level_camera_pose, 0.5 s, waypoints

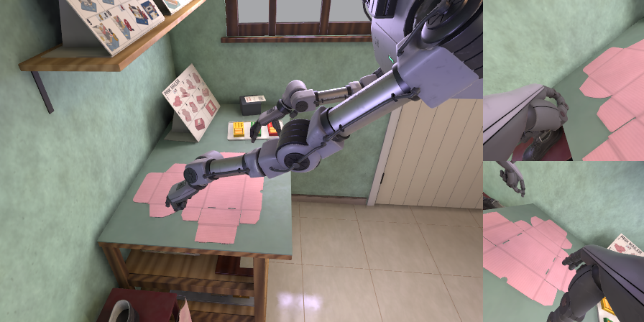R 81 671 1087, 0 100 0, -99 0 11, 96, tips 15 -12 123, 26 105 124, 5 106 125, -16 106 122, -40 102 103. L -213 731 763, 0 100 0, 99 0 -11, 0, tips 34 -81 93, 27 -112 121, 5 -39 69, -11 -37 61, -27 -36 57. Base. Camera 1653, -2 58 81, 100 4 0
R520668522500600500401500511096t500500500i500500500m500500500r500500500l500500500 L447683441500600500599500489000t500500500i500500500m500500500r500500500l500500500 B500500500

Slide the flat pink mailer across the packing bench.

R520668522500600500401500511065t560573478i504531481m500532489r498522490l498507495 Lt498503501i500502501m500498495r500500499l500499498
